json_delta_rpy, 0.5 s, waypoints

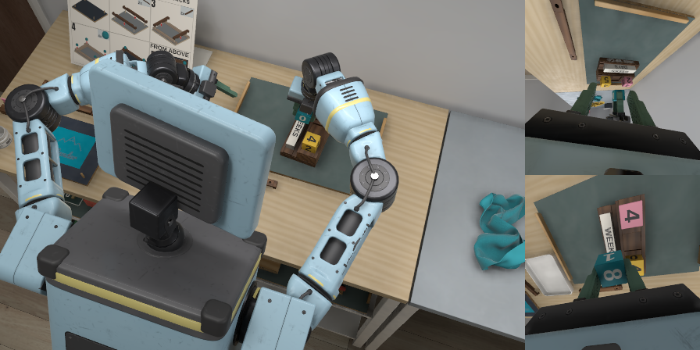R 654 -126 156, 6 15 -99, -1 -99 -15, 39. L 584 62 202, 24 -66 -71, 96 5 28, 56. Base. Camera -127 -293 1295, 44 17 -88, 32 -95 -2

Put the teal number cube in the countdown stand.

{"right": {"position": {"x": 15.2, "y": -35.8, "z": -43.1}, "rotation": {"roll": -8.9, "pitch": 3.3, "yaw": -3.5}, "grip": 0.00}, "left": {"position": {"x": 0.1, "y": 0.1, "z": -0.2}, "rotation": {"roll": 0.0, "pitch": 0.0, "yaw": 0.1}}}
